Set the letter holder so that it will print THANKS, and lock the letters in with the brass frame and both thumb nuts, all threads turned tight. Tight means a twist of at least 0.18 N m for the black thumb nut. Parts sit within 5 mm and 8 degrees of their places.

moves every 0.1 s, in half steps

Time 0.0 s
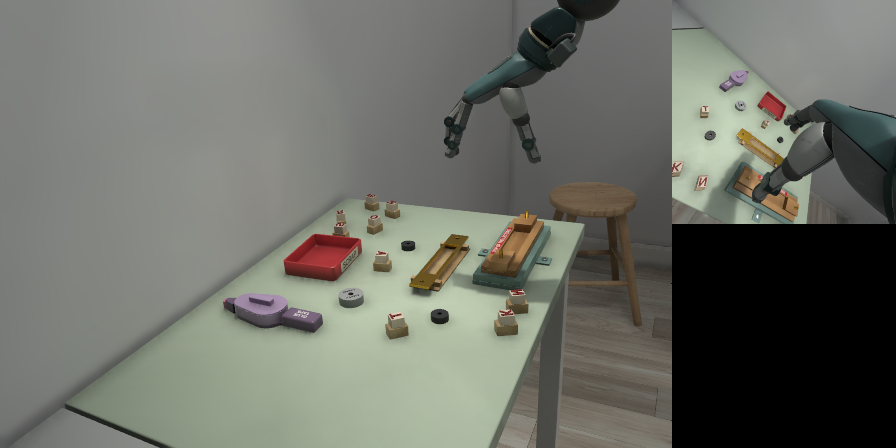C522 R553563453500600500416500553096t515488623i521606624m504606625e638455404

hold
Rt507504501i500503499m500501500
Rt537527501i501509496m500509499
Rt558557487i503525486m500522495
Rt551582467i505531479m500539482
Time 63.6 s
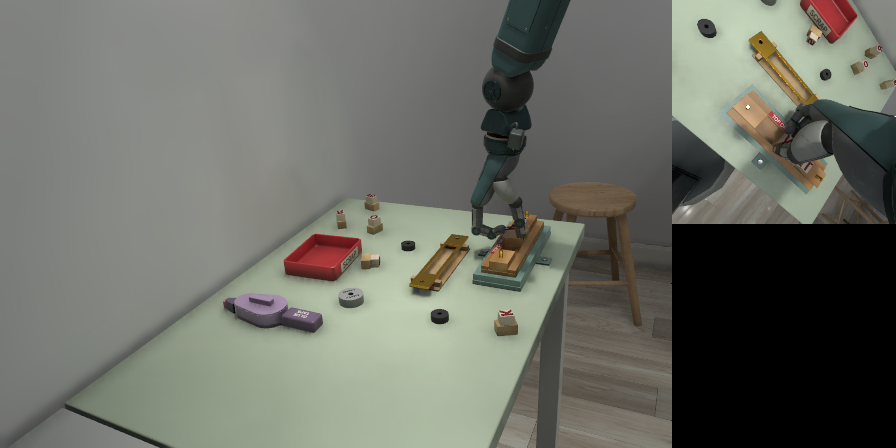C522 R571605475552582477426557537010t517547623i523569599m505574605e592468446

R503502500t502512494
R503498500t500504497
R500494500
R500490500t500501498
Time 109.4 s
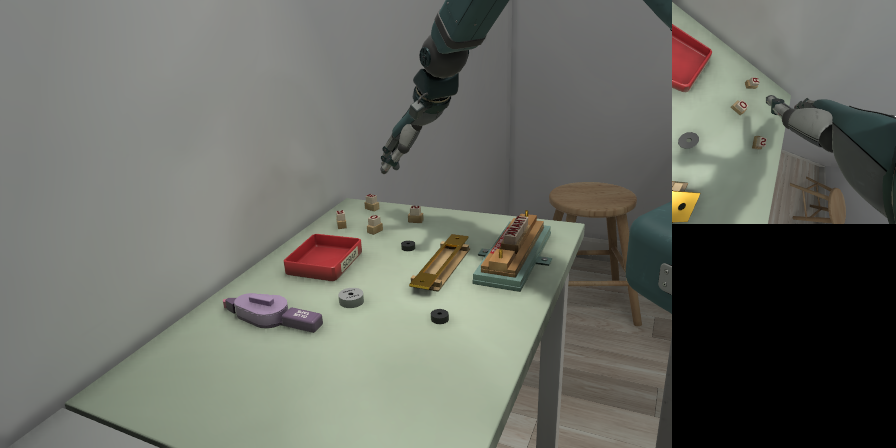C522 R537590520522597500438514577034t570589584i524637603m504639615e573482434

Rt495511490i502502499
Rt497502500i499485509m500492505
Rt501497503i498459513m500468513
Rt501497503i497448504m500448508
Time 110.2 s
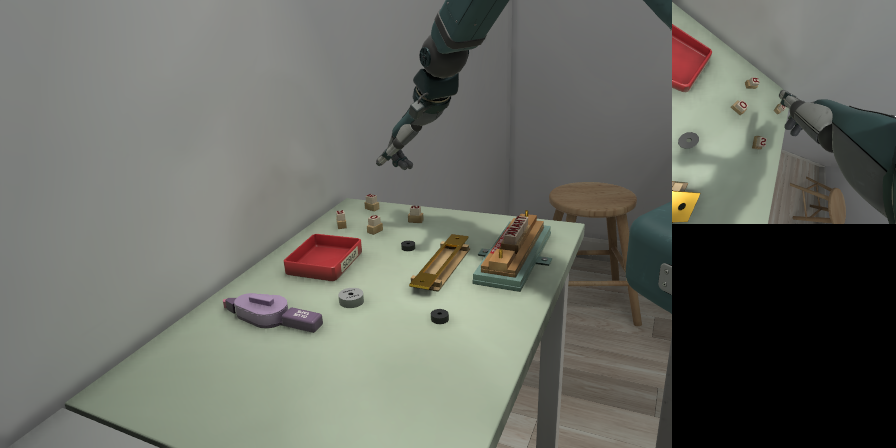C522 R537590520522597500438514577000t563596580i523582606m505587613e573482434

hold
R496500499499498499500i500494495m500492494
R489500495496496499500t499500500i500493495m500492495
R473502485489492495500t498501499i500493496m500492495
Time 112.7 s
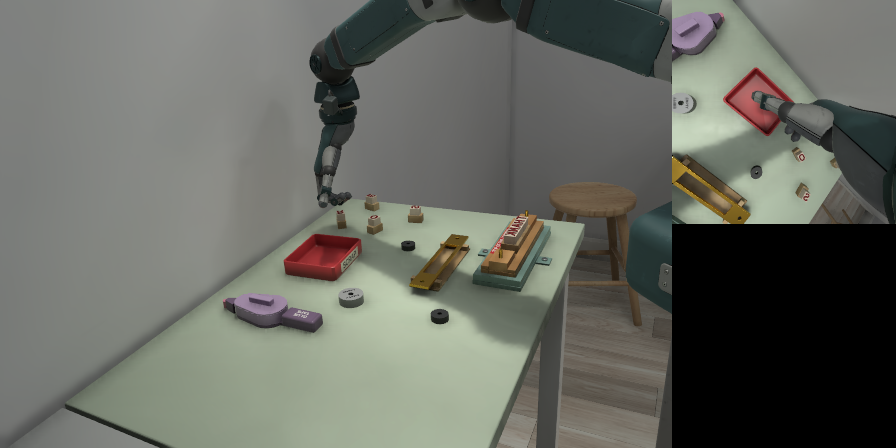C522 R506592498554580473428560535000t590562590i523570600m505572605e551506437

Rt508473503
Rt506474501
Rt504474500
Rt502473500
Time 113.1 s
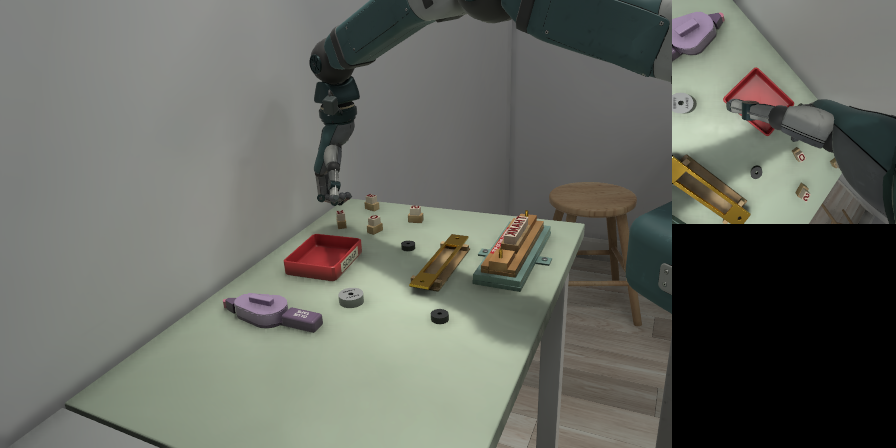C522 R506592498554580473428560535026t599530593i523570600m505572605e551506437

Rt500473498
Rt497473499 B500500502
Rt493477501 B500500511
Rt493484502 B500500529
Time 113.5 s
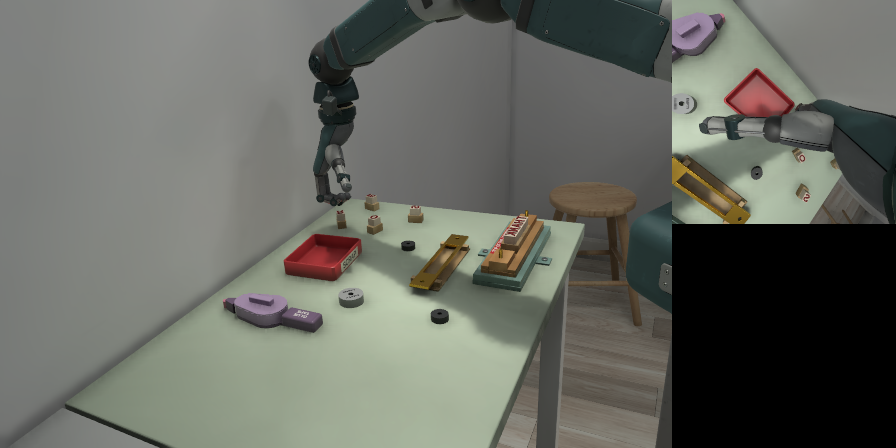C522 R505592497554580474428560535058t597498593i523570600m505572605e551506437

R499500499500500500500t491490505 B500500546
R497500497t490494507 B500500556
Rt487495509 B500500555
Rt485496510 B500500545
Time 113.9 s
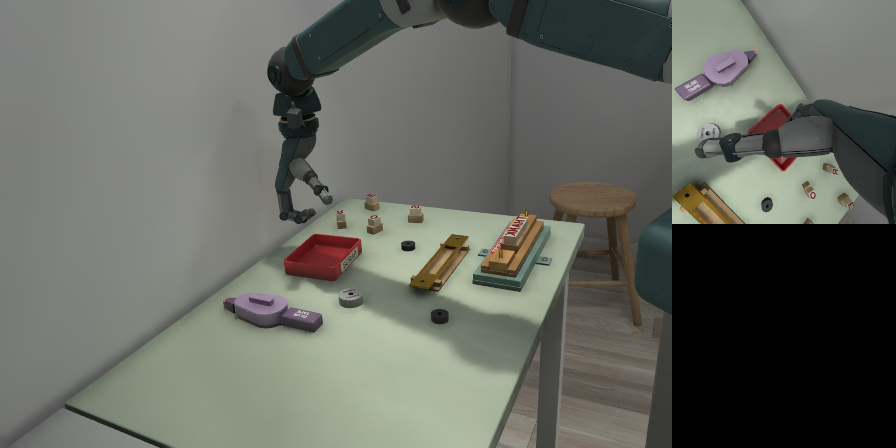C522 R489592480558580482424560524069t584487600i523570600m505572605e543506427

Rt485497509 B500500526
Rt484497508 B497500509
R503500503t485498507 B489500499
Rt483498507 B477500498
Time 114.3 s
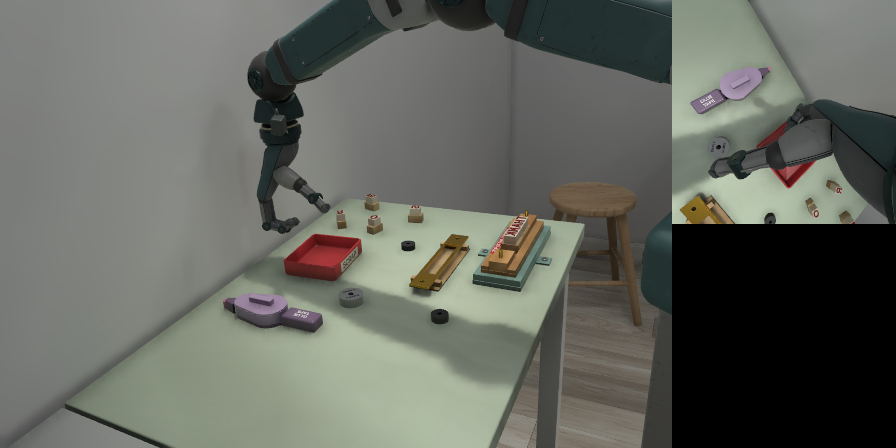C522 R486592475558580485423560520073t565483611i523570600m505572605e542506425

Rt482499506 B464500499
Rt483499506 B453500500
Rt483500504 B444500500
Rt481500504 B438500500
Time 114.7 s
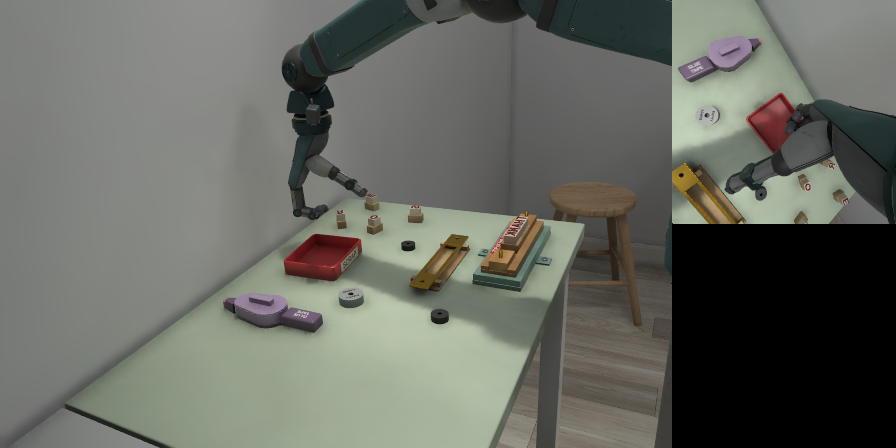C522 R499592488558580485423560520075t544481618i523570600m505572605e555506438

Rt481501503 B433500500
Rt479502502 B433500500
Rt484501501 B433500500
B437500500
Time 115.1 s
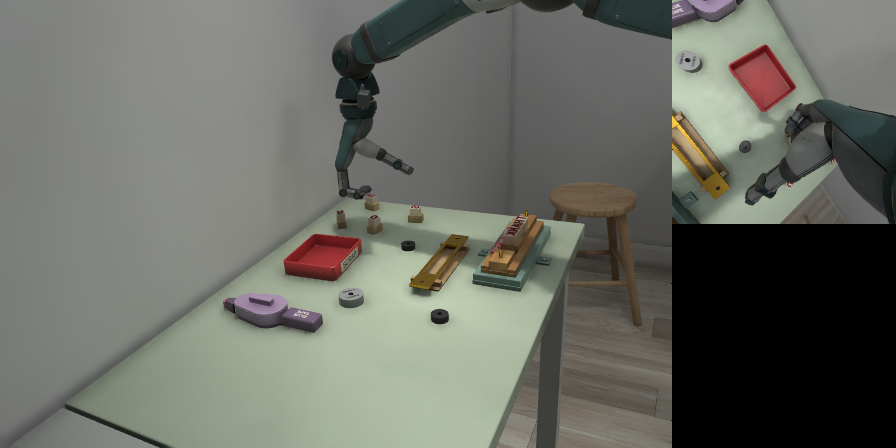C522 R519592508558580485423560520073t519484622i523570600m505572605e575506458

B443500500
B452500500
B462500500
B473500500
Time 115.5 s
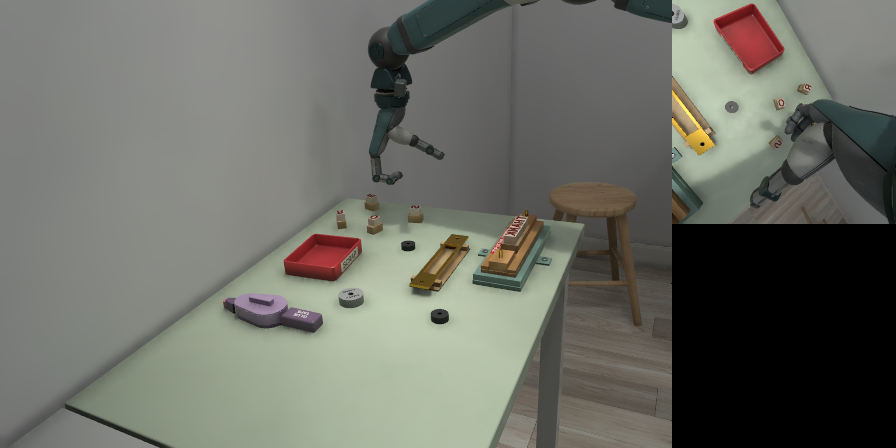C522 R534592523558580485423560520073t515483621i523570600m505572605e590506472

B486500500
hold
hold
hold
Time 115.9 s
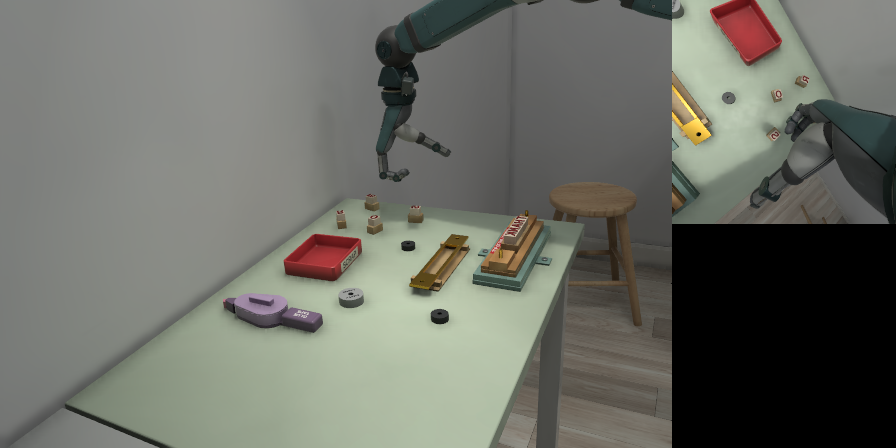C522 R536592525558580485423560520073t515483621i523570600m505572605e592506475

hold
hold
hold
Rt500516503
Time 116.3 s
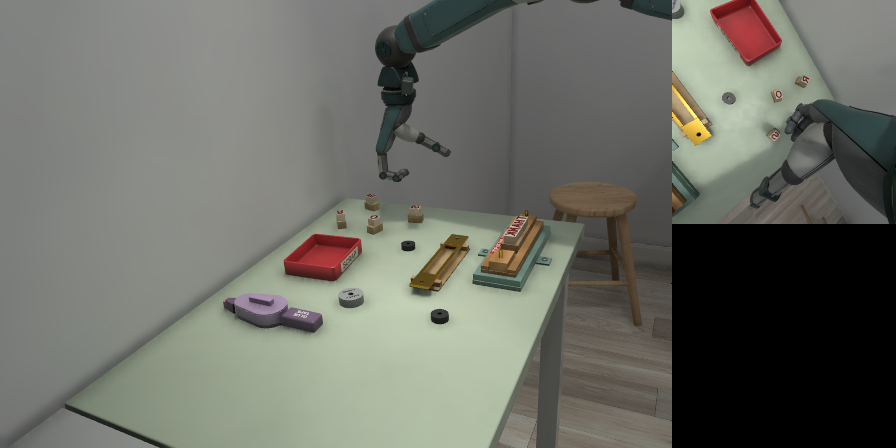C522 R536592525558580485423560520073t515483621i523570600m505572605e592506475

Rt498524504
Rt498534504
Rt500532501
Rt501526499
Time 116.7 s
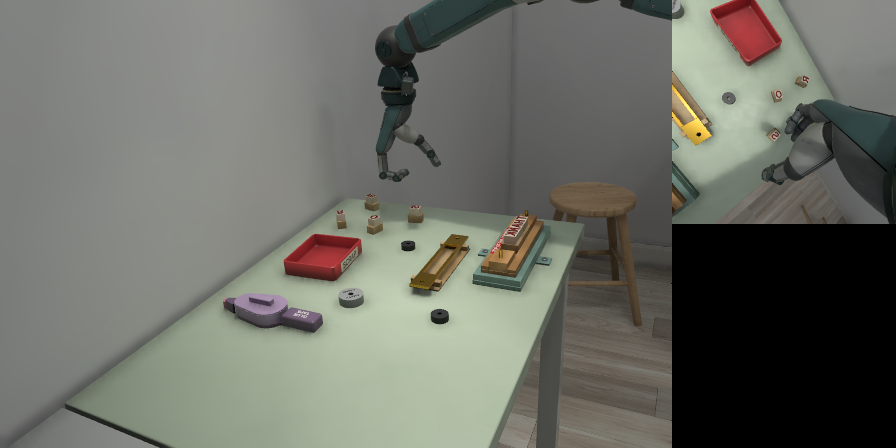C522 R536592525558580485423560520041t514516626i523570600m505572605e592506475

hold
hold
hold
hold
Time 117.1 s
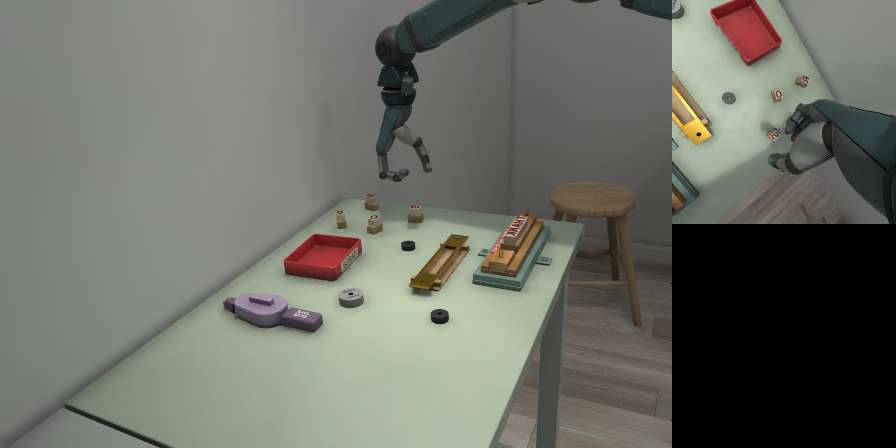C522 R536592525558580485423560520026t515531624i523570600m505572605e592506475

R500518500
R500536500
R500544500
R500540500
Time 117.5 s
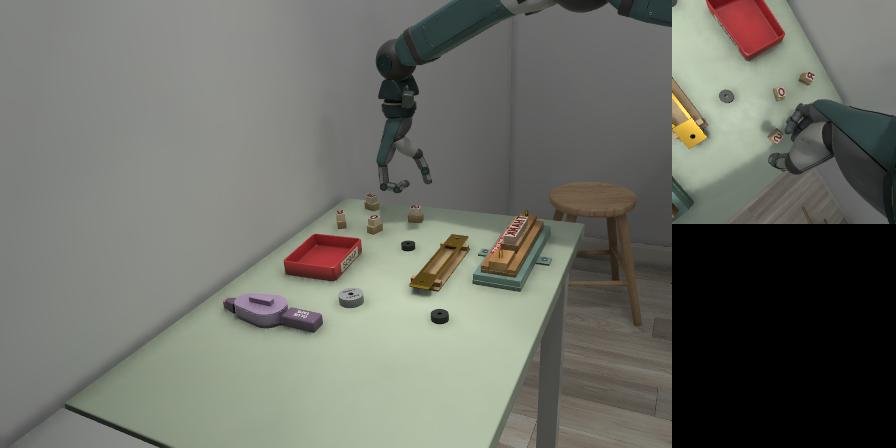C522 R536599525558580485423560520025t515531624i523570600m505572605e591509475

R501526499
hold
R500500500
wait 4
R500508500
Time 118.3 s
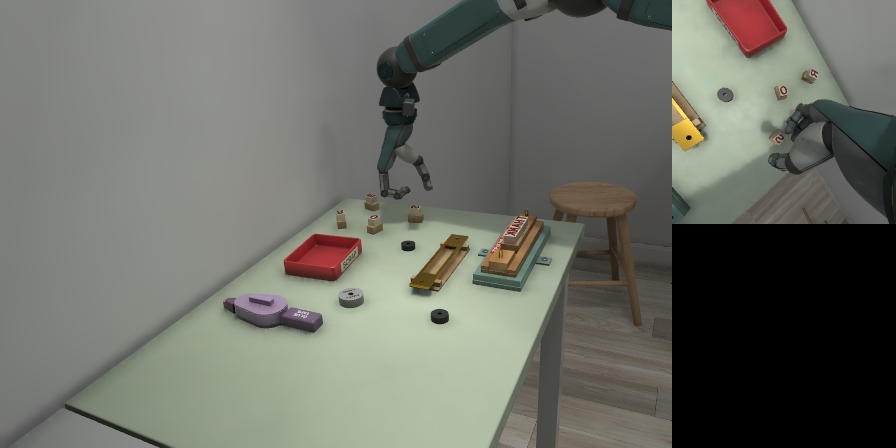C522 R536601525558580485423560520025t515531624i523570600m505572605e591511476

R500520500
R500536500
R500546500
R500542500
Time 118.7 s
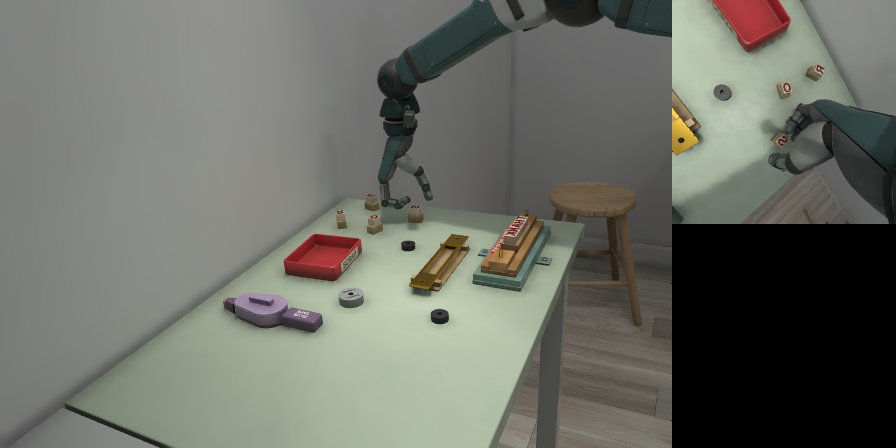C522 R536608525558580485423560520025t515531624i523570600m505572605e590515476

R500530500
R500514500
hold
hold
hold
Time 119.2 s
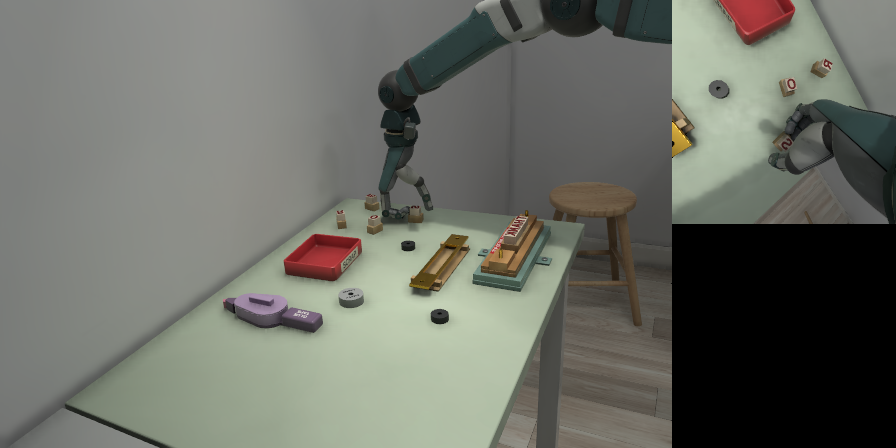C522 R536612525558580485423560520025t515531624i523570600m505572605e590517477

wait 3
R500500500500502500500t502518496
hold
Rt502515497
Rt501507498
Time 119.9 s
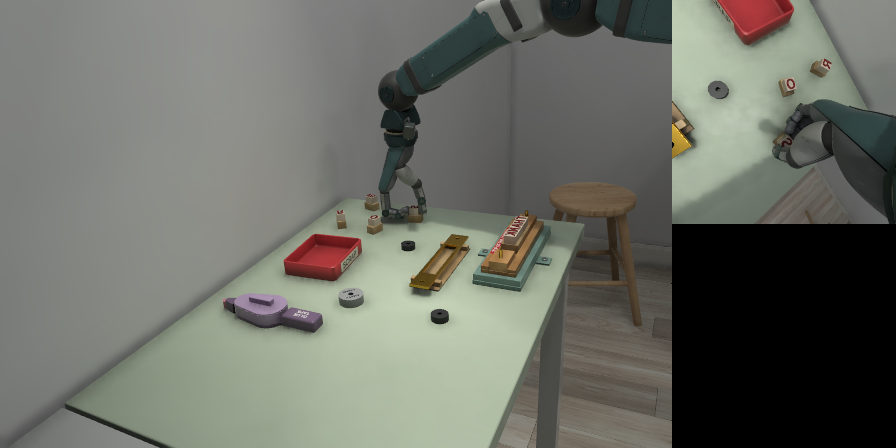C522 R536612525558580484423560521012t516544622i523570600m505573605e590517477

Rt501510497
Rt502514495
Rt502517493
Rt502519491
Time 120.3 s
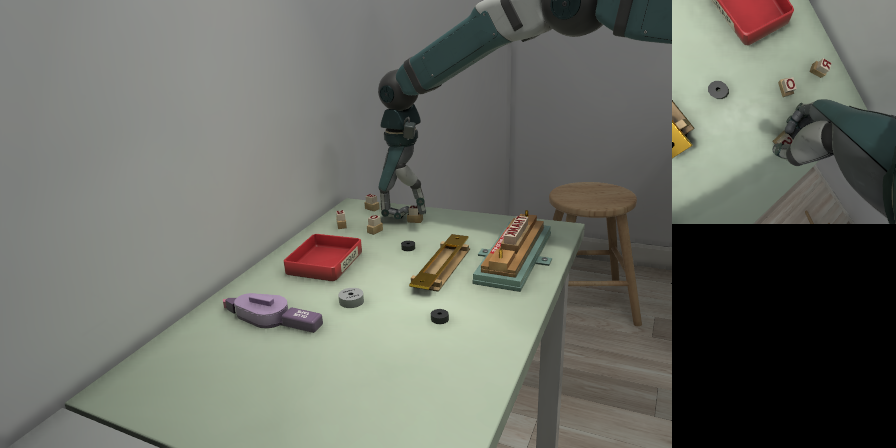C522 R536611525558580484423560521011t517547622i523572600m505574605e590517477

Rt502517492
Rt501515492
hold
hold
R501488499
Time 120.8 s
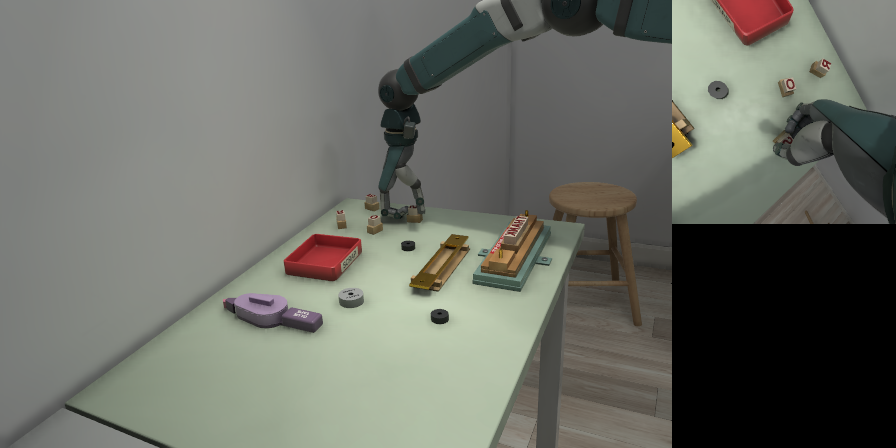C522 R536611525558580484423560521011t517548622i523572599m505574605e590517477

R501470499
R501442499
R503422494
R508426474499500499500
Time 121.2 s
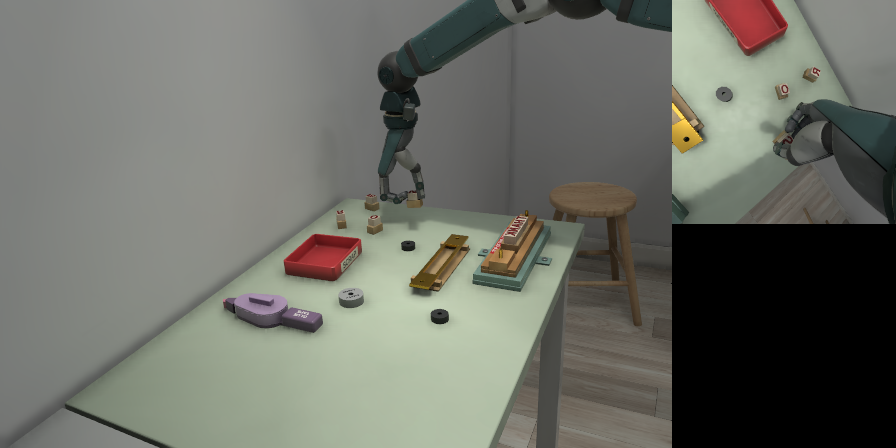C522 R536601525558580484423560521011t517548621i523573600m505575605e591510476

R516444449497502497500
R528470419496504496500
R538490400497506494500
R543498392496506493500
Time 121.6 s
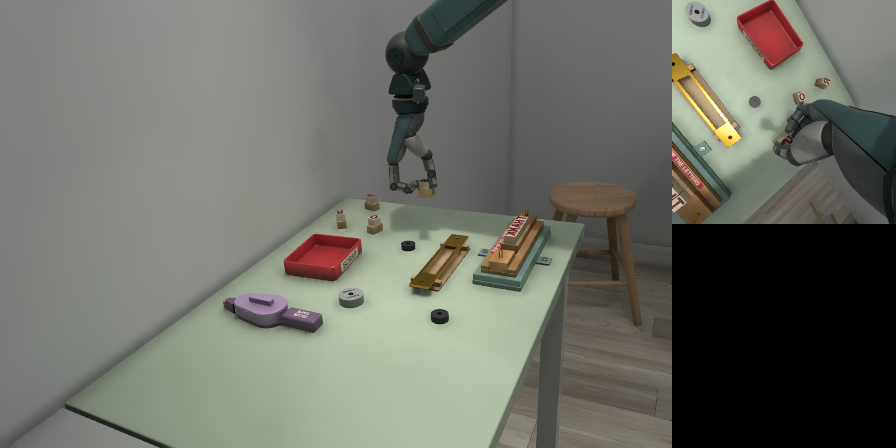C522 R542593510559578482425562521011t517548621i523573600m505575605e594493468

R547500393496506493500
R550500396496506493500
R556500398497506494500
R559500401497506494500
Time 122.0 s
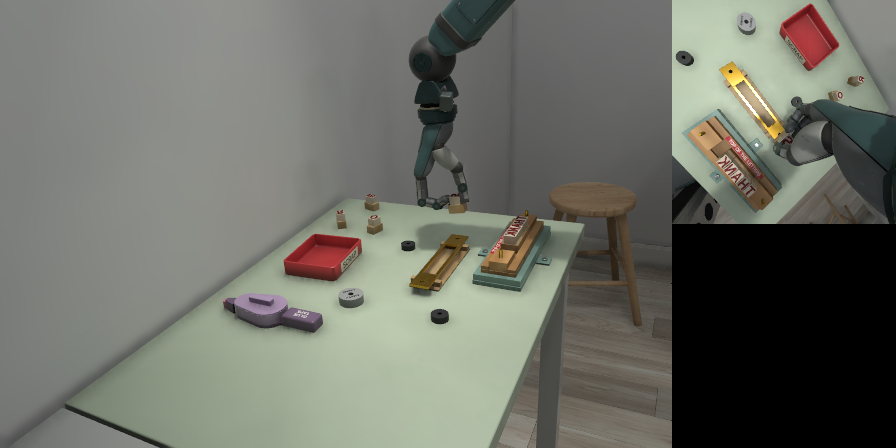C522 R552593487562575477428566523011t517548621i523573600m505575605e599479458

R562500407497506492500
R558500420497506492500
R550502434498506493500
R534510458
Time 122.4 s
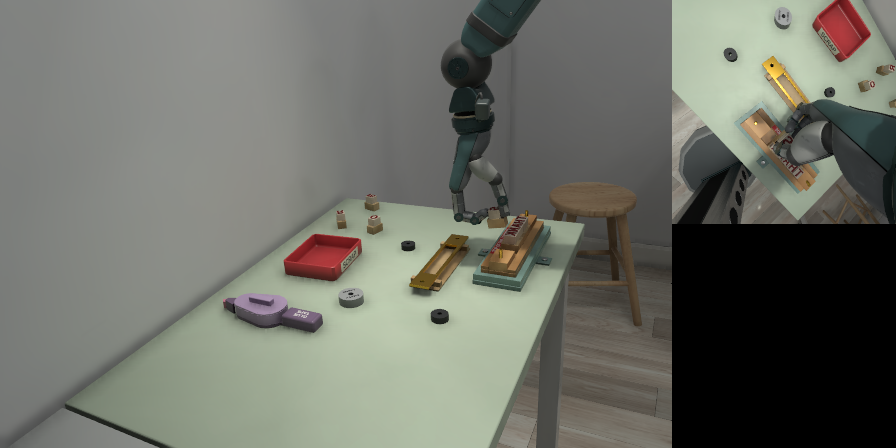C522 R564593470564572474432569525011t517548621i523573600m505575605e604471450

R517516480
R504512496
hold
hold
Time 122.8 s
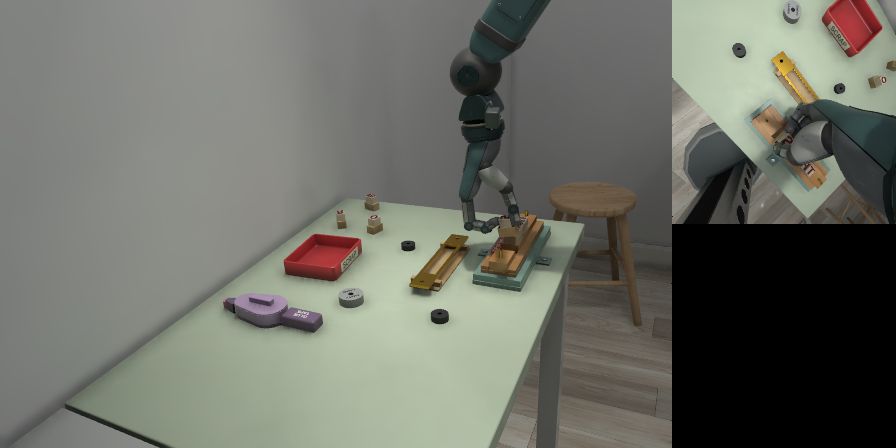C522 R566595467564572473433570525011t517548621i523573600m505575605e603471449

R501500501
hold
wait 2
R501504499501500501500
R503510497503500506500
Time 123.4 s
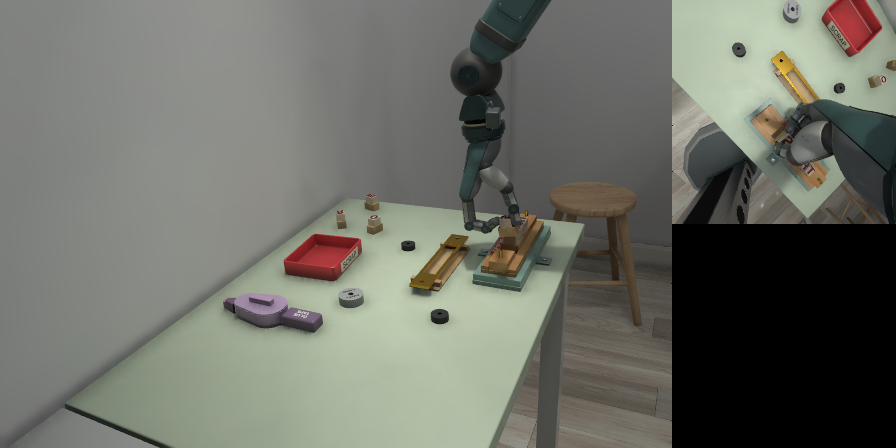C522 R566596467564572473433570525011t517548621i523573600m505575605e603471449

R503518497
R501524499
R499528501
R499526501
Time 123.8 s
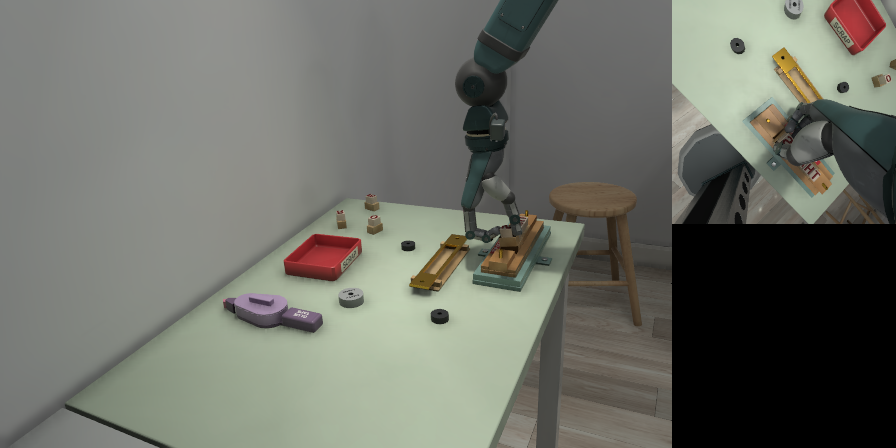C522 R567601467563573474431568526011t517548621i523573600m505575605e602472450

R499518499
R499512499
R496506502
R492502503
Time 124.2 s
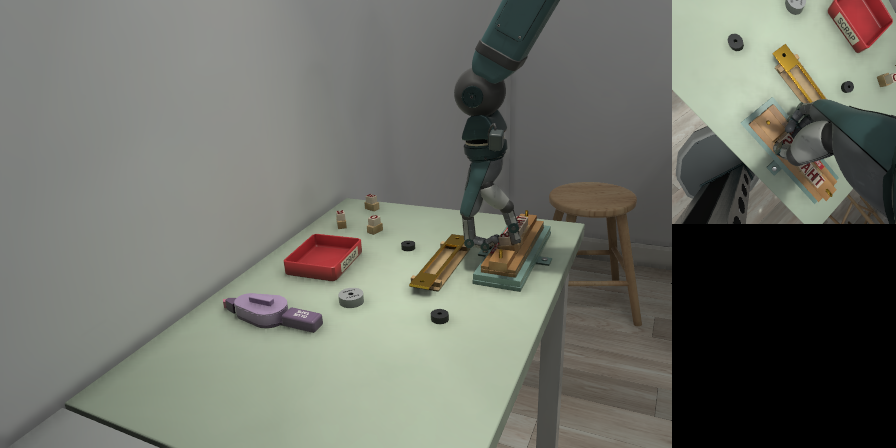C522 R566603467563573474431568526011t517548621i523573600m505575605e600474451

R494500503501498501500
R497502500503498506500
R501504499509500514500
R504504498512500520500t500501499
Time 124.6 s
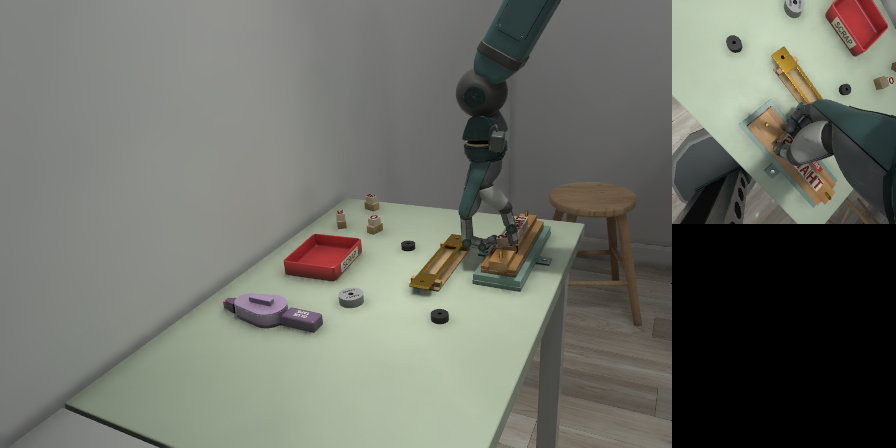C522 R566604467560577476428564527011t517548622i523573600m505575606e601473450

R504504498510500518500t501502498
R504504498507500513500t501504498
R503504497506500508500t501508496
R506502497503500506500t501511495
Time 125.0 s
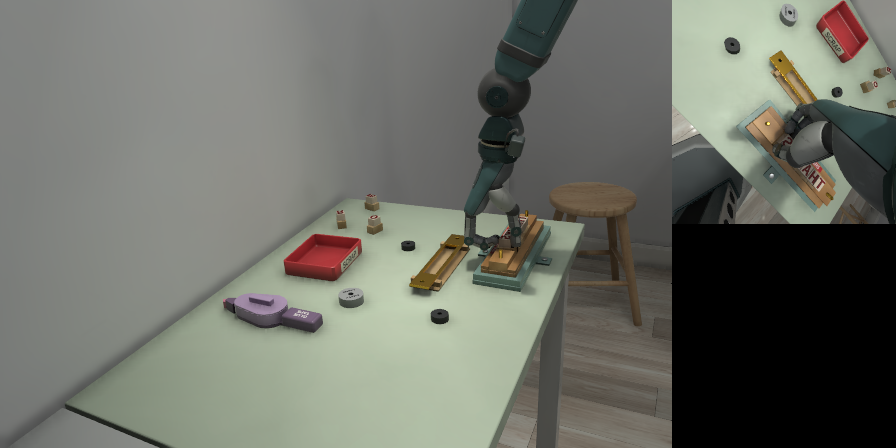C522 R566605467551584481422555531012t517546622i523571600m505573605e604470449

Rt501514494
hold
hold
Rt498480503i500499500m500499500
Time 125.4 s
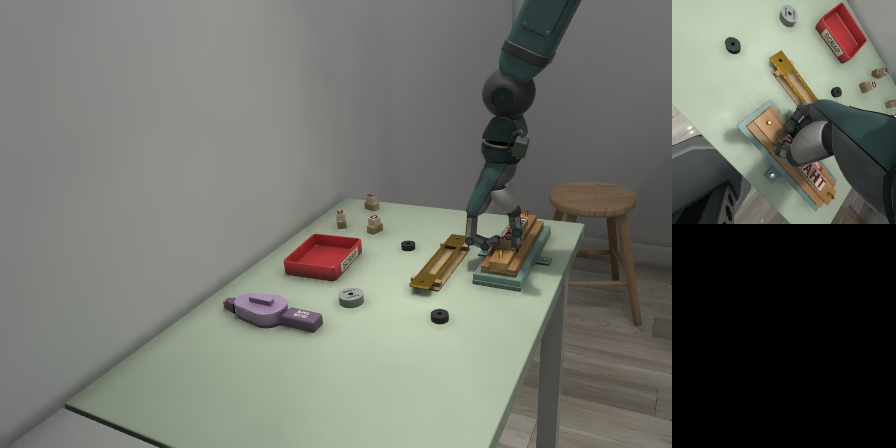C522 R567605467550584481422554531011t517547621i523572600m505574605e604470449

Rt499481503
Rt501480503
Rt499487501
Rt499498500
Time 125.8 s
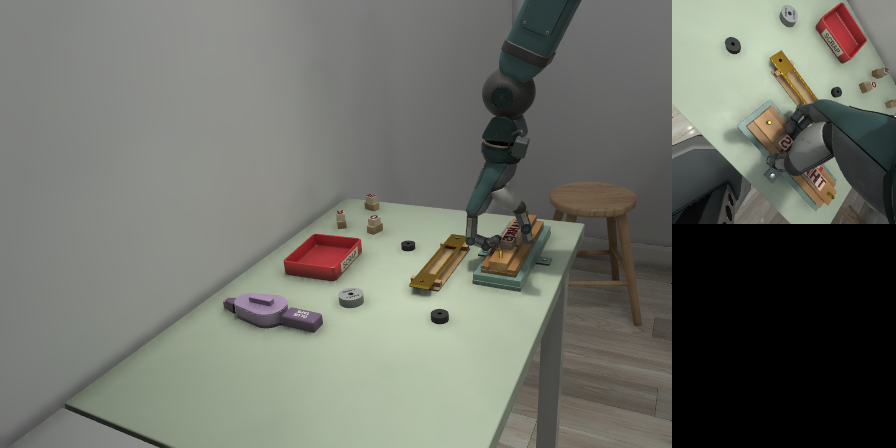C522 R567605467550584481422554531029t517529624i523571600m505573605e604470449

Rt498503500
Rt499505500
Rt500504500
hold
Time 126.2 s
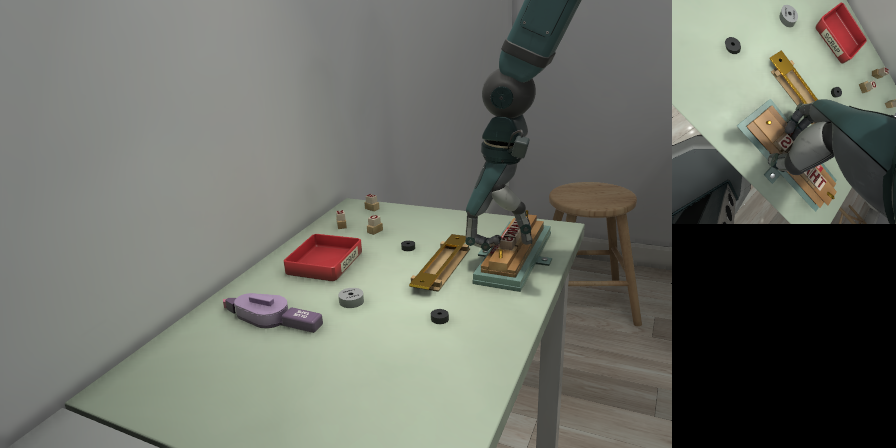C522 R567605467551584481422554531027t515530624i523571600m505573605e604470449

hold
R497488500
R496470502501500501500
R483440506504502510500
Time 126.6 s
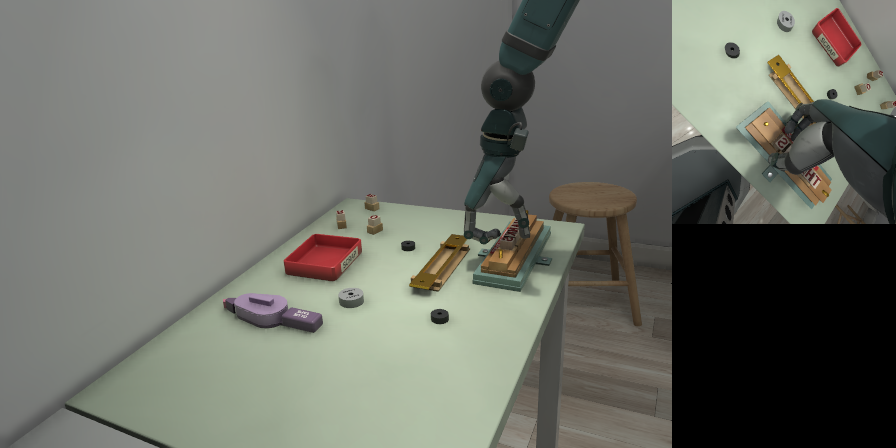C522 R566601467550585482421553531026t515531624i523571600m505573605e606468448

R465420511510506521500
R435438518516510535500
R413472524521514548500
R404494525521516553500
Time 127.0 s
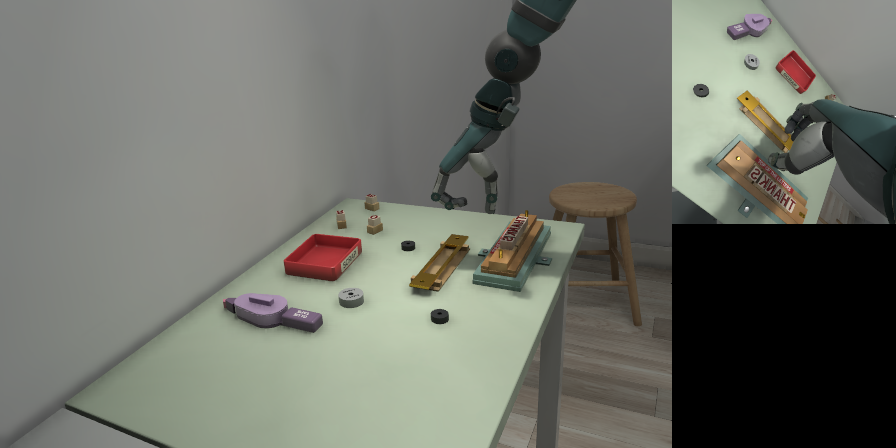C522 R553591471528595489414530541026t515531624i523571600m505573605e612463443

R413500522518514553500
R439500514512508539500
R463500506506504523500
R483502503503502511500
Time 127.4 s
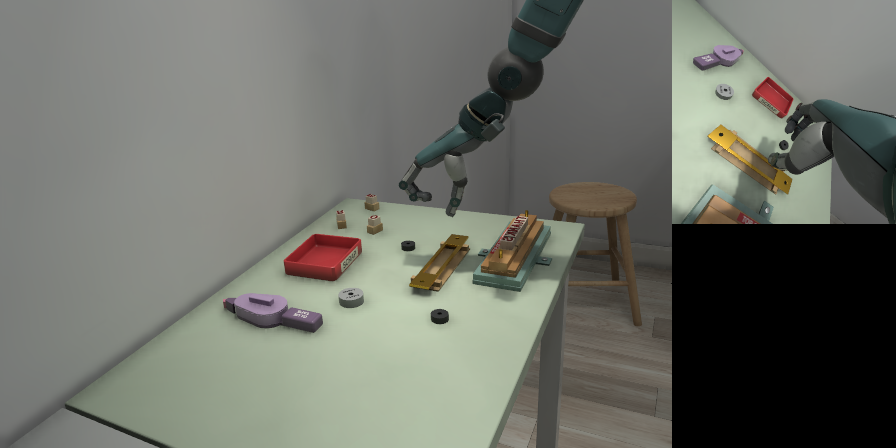C522 R538591475500600497413501549026t515531624i523571600m505573605e609465443

hold
hold
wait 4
Rt500499500i500501503m500501500
Rt499490502i499507514m500504505
